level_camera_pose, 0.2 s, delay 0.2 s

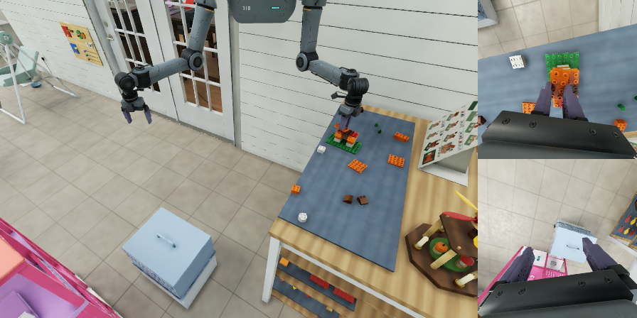R -520 691 1004, 0 100 0, 100 0 -6, 94. L 500 714 957, -1 100 0, 80 0 60, 24. Base. Camera 1698, -2 70 72, 100 2 0
R370673501500600500600500494094 L625678489499600500580500560024 B500500500

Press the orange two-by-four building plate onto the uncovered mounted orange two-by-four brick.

L627681492500600500564500577001
